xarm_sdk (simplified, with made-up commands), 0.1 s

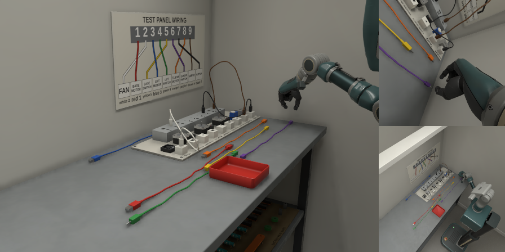R 419 -550 77, -3 -44 -90, 100 -6 -1, 13, tips 15 27 124, 15 67 126, 6 43 74, -10 40 66, -21 39 59. Base. Camera 13 854 399, 51 -81 -28, -85 -53 1
arm.set_servo_cartesian([419.0, -550.2, 76.6, -179.6, 26.2, 86.8])
arm.set_gripper_position(112)
arm.move_thumb(15.0, 27.5, 124.3)
arm.move_index(15.2, 66.7, 126.0)
arm.move_middle(6.2, 43.4, 74.0)
arm.move_ring(-10.1, 40.2, 66.0)
arm.move_little(-21.3, 38.8, 59.4)
base.move(0.0, 0.0, 0.0)

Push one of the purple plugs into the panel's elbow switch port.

arm.set_servo_cartesian([417.1, -551.8, 65.1, -179.8, 25.1, 84.6])
arm.set_gripper_position(108)
arm.move_thumb(15.4, 27.1, 124.3)
arm.move_index(15.0, 65.9, 125.1)
arm.move_middle(6.6, 43.5, 74.4)
arm.move_ring(-10.2, 40.4, 66.2)
arm.move_little(-21.5, 39.5, 58.6)
